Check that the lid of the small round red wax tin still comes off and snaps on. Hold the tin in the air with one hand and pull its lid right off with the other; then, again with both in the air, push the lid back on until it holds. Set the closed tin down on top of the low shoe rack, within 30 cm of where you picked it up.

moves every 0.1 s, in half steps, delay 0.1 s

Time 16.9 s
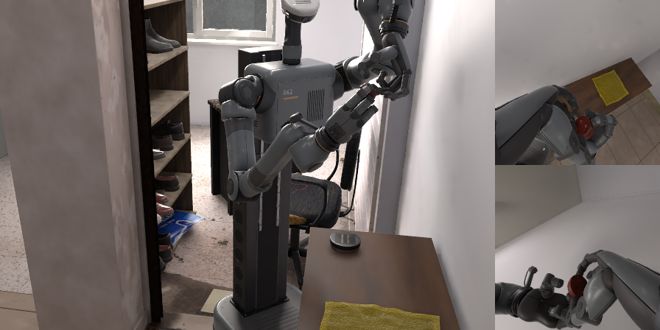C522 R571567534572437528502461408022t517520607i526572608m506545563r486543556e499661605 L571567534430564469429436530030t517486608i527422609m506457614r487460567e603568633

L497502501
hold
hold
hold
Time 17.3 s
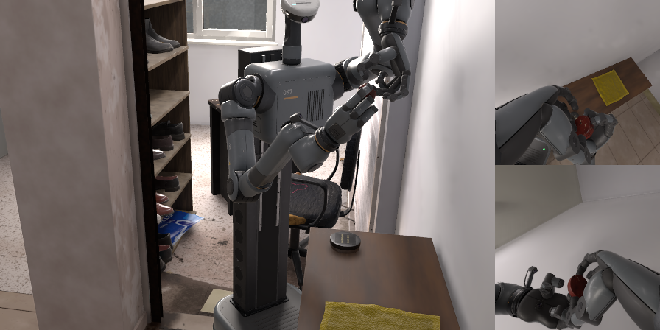C522 R571567534572437528502461408022t517520607i526572608m506545563r486543556e499661605 L571568534430564469429436530030t517486608i527422609m506457614r487460567e603569633

L498500499
L496502499
L496502499
Lm500499500
hold
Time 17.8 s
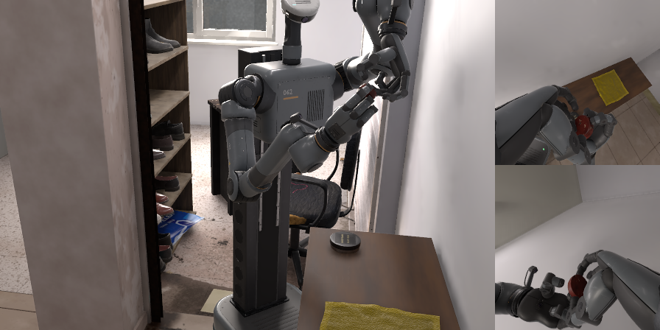C522 R571567534572437528502461408022t517520607i526572608m506545563r486543556e499661605 L570568534430564469429436530030t517486608i527422609m506457613r487460567e602569633

Lm500498501
Lt500497499i500503499m500503488
L494504500t500495500i500505500m500500463
L490508498m500499464
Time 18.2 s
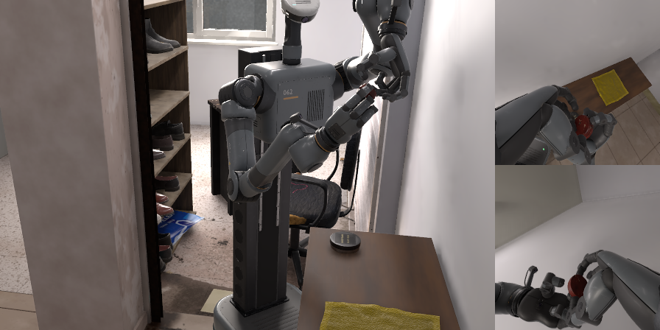C522 R571567534572437528502461408022t517520607i526572608m506545563r486543556e499661605 L570568534430564469429436530029t517485608i527422609m506457611r487460567e602569633

L492508499t500495500i500505500
L494504500t500495500i500505500m500498494
L498502499t500501500i500505500
Li500505500
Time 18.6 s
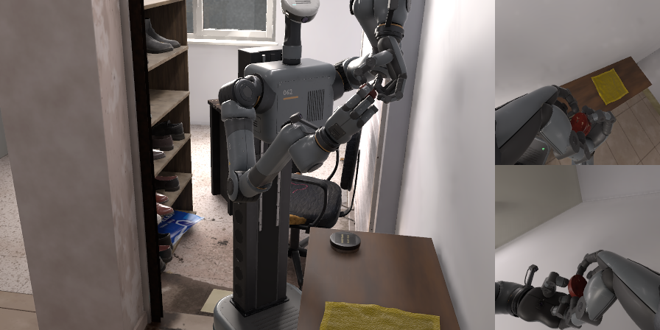C522 R571567534572437528502461408022t517520607i526572608m506545563r486543556e499661605 L568569533430564469429436530021t517480608i526428609m506456575r487460567e602570633

Lt500497499i500503499m500500499
Lm500500498r500500498
Lt501493499i500503499
Lm500500498r500500498
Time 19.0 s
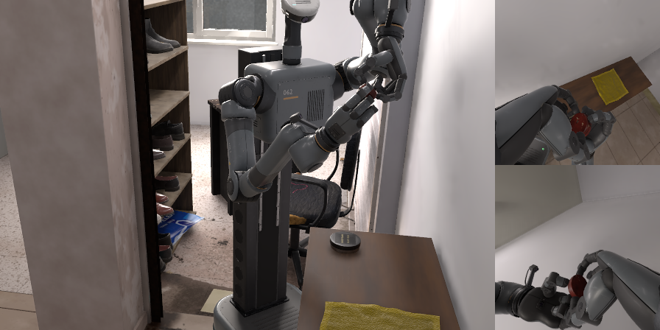C522 R571567534572437528502461408022t517520607i526572608m506545563r486543556e499661605 L569570533430564469429436530020t517481608i526431609m506456574r487460566e602570633

Lm500500498
Lr500500499
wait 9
L501500503
hold
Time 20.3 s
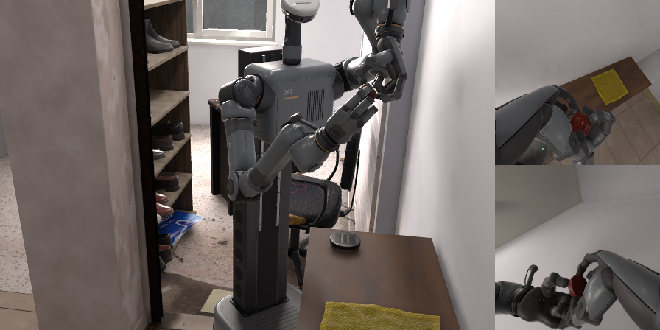C522 R571568534572437528502461408022t517520607i526572608m506545563r486543556e499661605 L569569533430564469429436530020t517480608i526431609m506456572r487460564e602570633

hold
hold
L500500500
hold
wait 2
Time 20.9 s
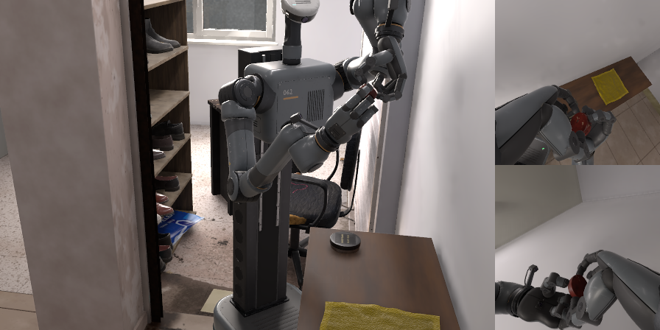C522 R571567534572437528502461408022t517520607i526572608m506545563r486543556e499661605 L569569533430564469429436530020t518479608i526431609m506456572r487460564e602570633

L502500501
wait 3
L502498501
hold
hold
L500500500t500495498i500505498r500500499
hold
Lt500493498i500506498m500500499
hold
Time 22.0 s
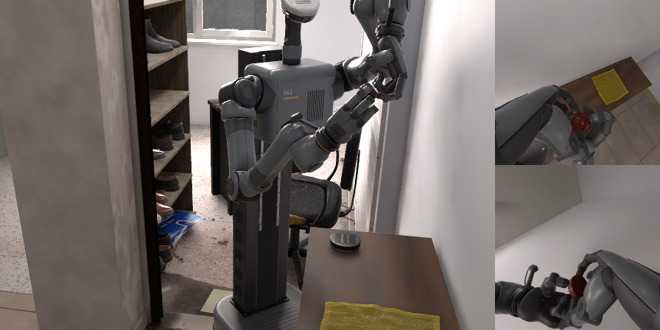C522 R571567534572437528502461408022t517520607i526572608m506545563r486543556e499661605 L569569533430564469429436530019t517479608i526431609m506456572r487460563e602569633

Lt500492497i499507497m500500498r500500499
hold
Lt501491497i500508497r500499499
hold
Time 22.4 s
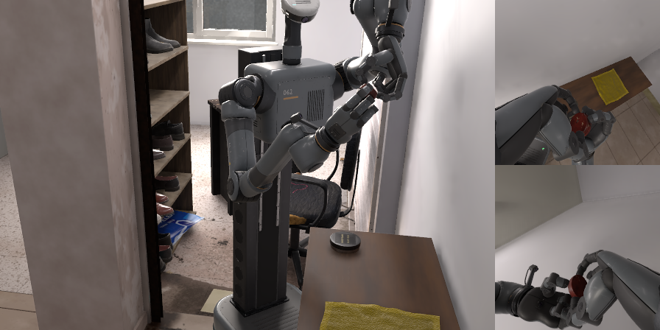C522 R571567534572437528502461408022t516520607i526572608m506545563r486543556e499661605 L569569533430564469429436530019t517479608i526431609m506456569r487459562e602569633

Lt501490496i499509496m500500499r500499499
hold
Lt501488496i499511496r500500499
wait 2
Lt502487495i499512494m500500499r500500499
hold
L501500503t502485495i499513494m500500498
